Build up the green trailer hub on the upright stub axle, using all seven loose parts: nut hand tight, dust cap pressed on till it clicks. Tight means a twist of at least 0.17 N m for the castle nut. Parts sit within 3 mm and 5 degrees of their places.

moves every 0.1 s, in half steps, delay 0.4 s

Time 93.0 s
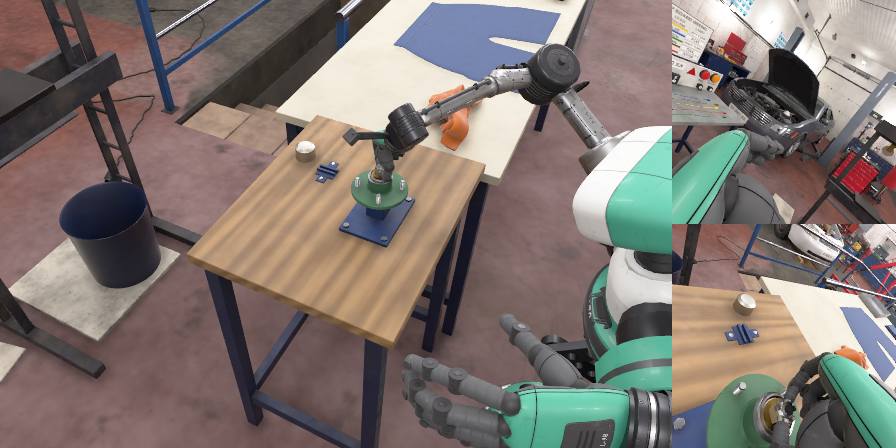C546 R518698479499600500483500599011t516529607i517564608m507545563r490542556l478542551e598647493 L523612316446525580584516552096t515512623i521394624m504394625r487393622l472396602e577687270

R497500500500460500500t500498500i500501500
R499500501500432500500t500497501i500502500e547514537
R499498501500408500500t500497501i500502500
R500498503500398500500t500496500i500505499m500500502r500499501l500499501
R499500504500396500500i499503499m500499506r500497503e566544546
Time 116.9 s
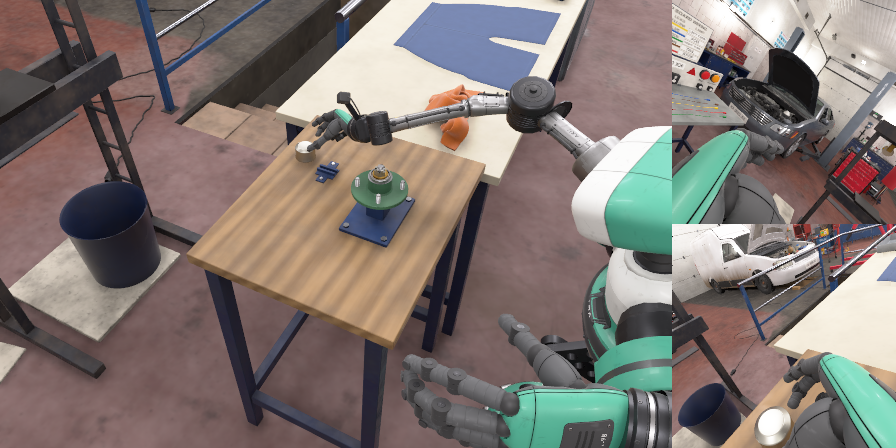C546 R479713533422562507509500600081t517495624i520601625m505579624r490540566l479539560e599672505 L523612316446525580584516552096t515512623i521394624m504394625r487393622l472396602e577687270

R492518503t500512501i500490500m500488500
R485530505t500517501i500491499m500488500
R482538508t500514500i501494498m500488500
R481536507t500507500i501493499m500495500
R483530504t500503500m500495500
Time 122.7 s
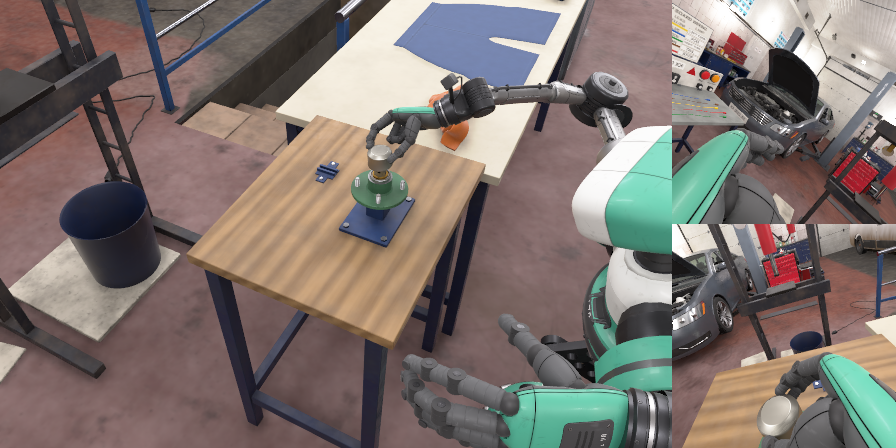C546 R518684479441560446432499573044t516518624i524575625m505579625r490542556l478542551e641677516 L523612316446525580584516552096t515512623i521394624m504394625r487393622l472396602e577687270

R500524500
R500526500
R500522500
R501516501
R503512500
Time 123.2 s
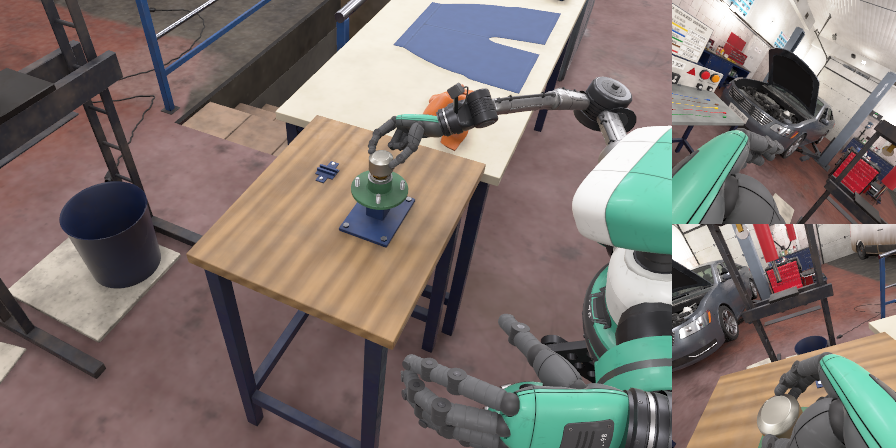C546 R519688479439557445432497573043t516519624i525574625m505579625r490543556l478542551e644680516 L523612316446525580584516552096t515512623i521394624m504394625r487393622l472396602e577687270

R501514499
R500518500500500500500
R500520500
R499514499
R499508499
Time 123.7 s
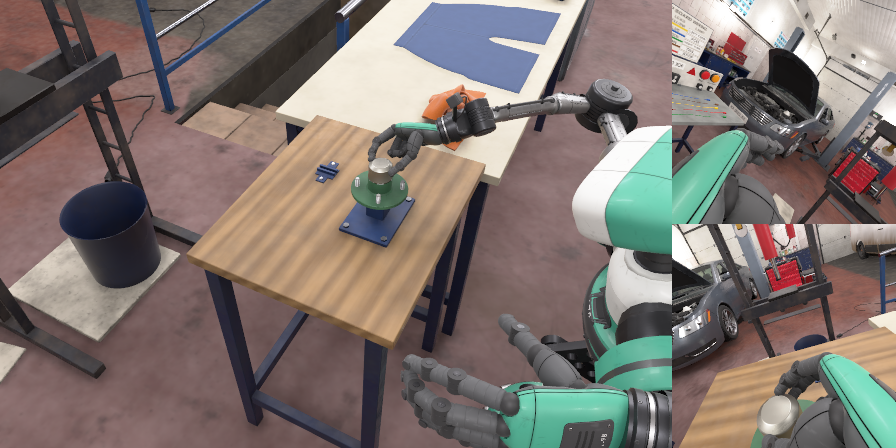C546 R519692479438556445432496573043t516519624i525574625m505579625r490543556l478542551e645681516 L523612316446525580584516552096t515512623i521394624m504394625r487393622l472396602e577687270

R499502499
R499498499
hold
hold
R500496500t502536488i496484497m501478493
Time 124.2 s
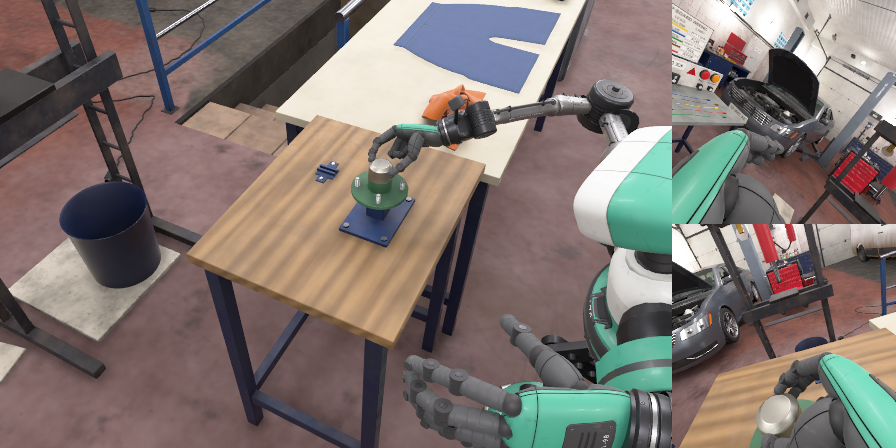C546 R519693479437556445432495573043t517519624i526574625m505579625r490543556l478542551e645681516 L523612316446525580584516552096t515512623i521394624m504394625r487393622l472396602e577687270

R500494500t502533489i496486497m501479493
R500494500t502532490m501480493
R500494500t502528492i498489498m501482494r500501499
R500494500i498489498
Rt503529492
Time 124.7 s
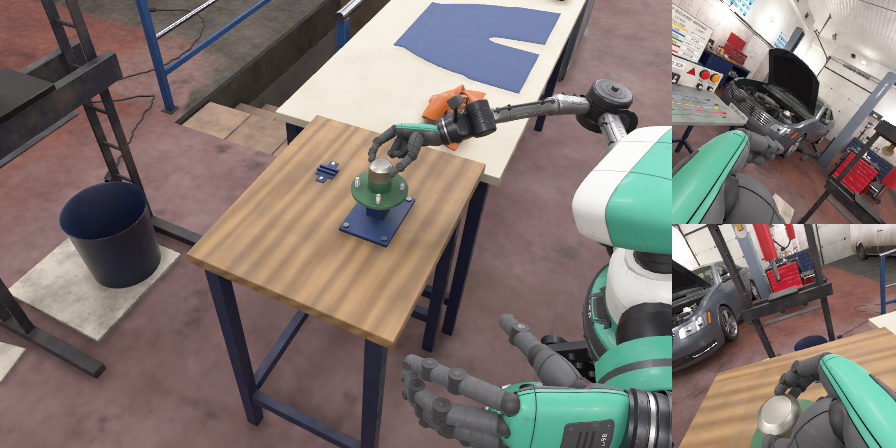C546 R519693479438556445432496573043t515519624i525574625m505579625r490543556l478542551e645681516 L523612316446525580584516552096t515512623i521394624m504394625r487393622l472396602e577687270

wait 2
Rt502515497i499495499m501491498
R501496499t500501500i500501500m500500501
Rt500499500m500501500
R501498499t501499500i500502500m500502500
Rt501499500i500503500m500501499
Rt501498500i500503500m500502500
Rt501491500i500508501m500508500r500498504l500499503
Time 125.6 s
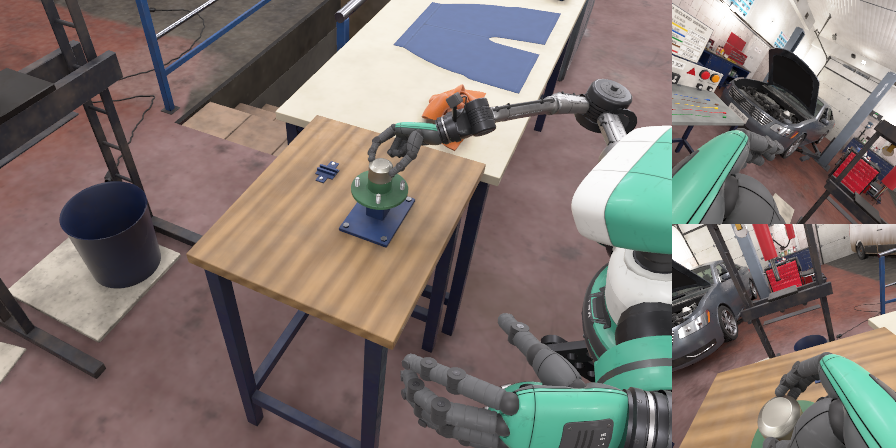C546 R519692479438556445432496573045t513517624i524574625m505579626r490544555l478542550e645681516 L523612316446525580584516552096t515512623i521394624m504394625r487393622l472396602e577687270

Rt501487500i500513501m501513500
Rt500486500i500516500m501514500r500498507l501498506
Rt500491500i500510500m501508500r500500504l500499503
Rm500502500r500500504
Ri500501500m500497500l500500502
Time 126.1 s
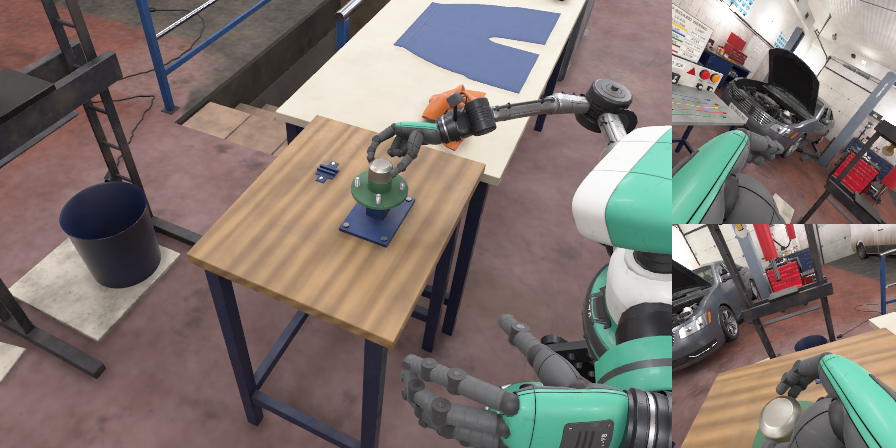C546 R519692479438556445432496573054t514513624i524579625m505584626r490543556l478542551e644681516 L523612316446525580584516552096t515512623i521394624m504394625r487393622l472396602e577687270

R504492504r500500502
R509480508
R515468511r500499501l500500502
R518464513
R523458516r500499501l501500501
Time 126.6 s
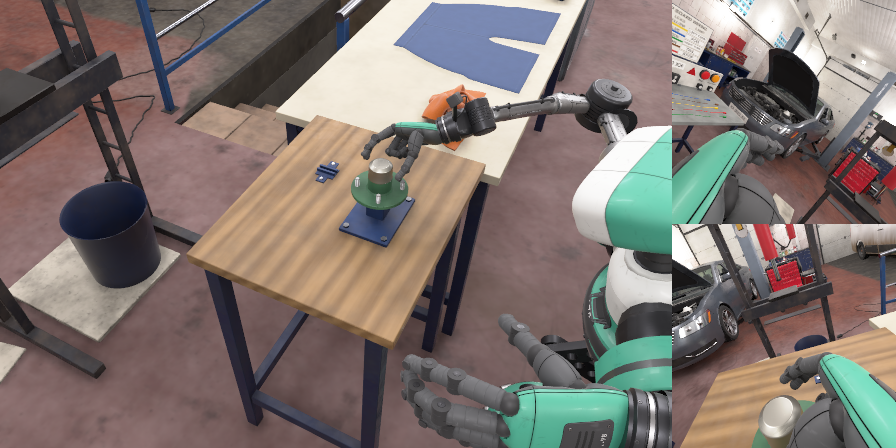C546 R519692479438556445432496573081t515499624i524594626m506596626r490541564l478540556e644681516 L523612316446525580584516552096t515512623i521394624m504394625r487393622l472396602e577687270

R533450517l501499501
R549444515
R567442512
R568450508
R556460507
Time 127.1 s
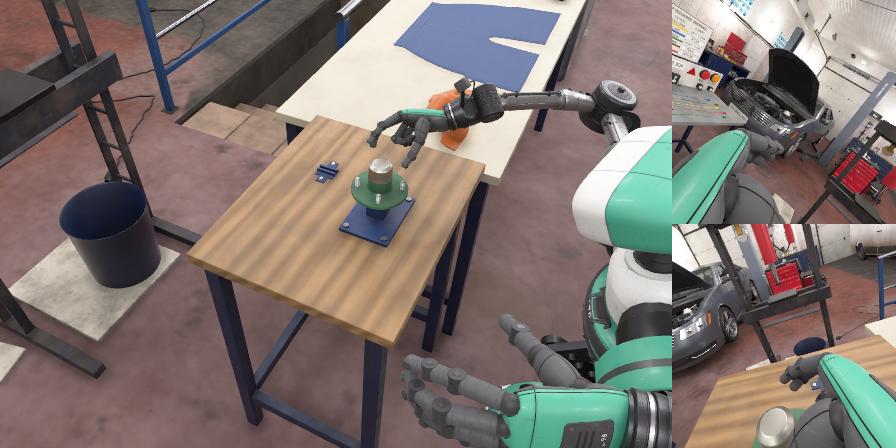C546 R523684482438556445432496573081t515499624i524594626m506594626r490540566l478540559e648682515 L523612316446525580584516552096t515512623i521394624m504394625r487393622l472396602e577687270

R534476504
hold
R503498500
hold
hold
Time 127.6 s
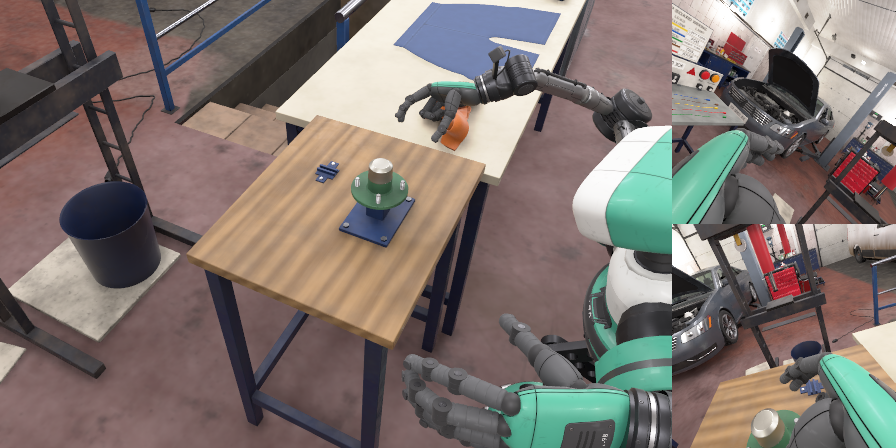C546 R537671485438556446432496573081t515499624i524595626m506594626r490540566l479539560e657686513 L523612316446525580584516552096t515512623i521394624m504394625r487393622l472396602e577687270

hold
hold
hold
hold
hold
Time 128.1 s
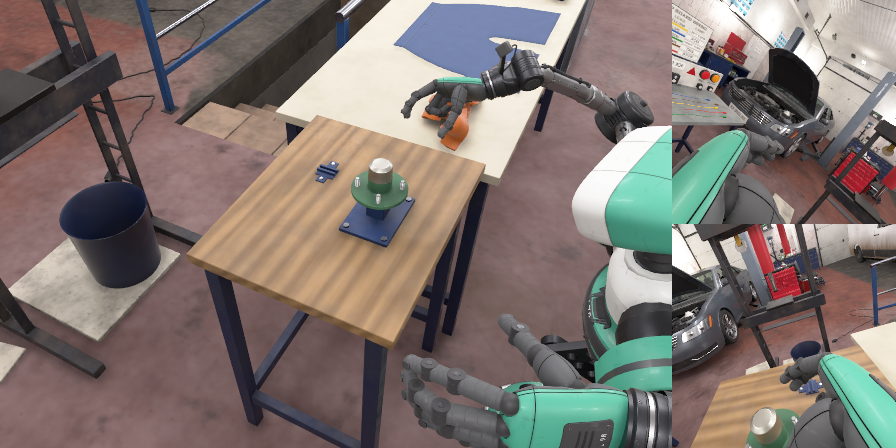C546 R539670486438557446432496573081t515499624i524595626m506594626r490540566l479539560e658687513 L523612316446525580584516552096t515512623i521394624m504394625r487393622l472396602e577687270

hold
hold
hold
hold
hold
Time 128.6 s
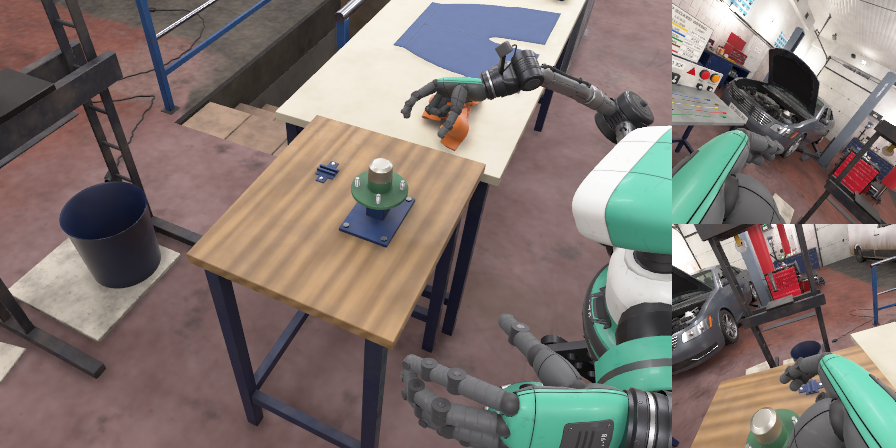C546 R539670486438557445432496573081t515499624i524595626m506594626r490540566l479539560e658687513 L523612316446525580584516552096t515512623i521394624m504394625r487393622l472396602e577687270

done
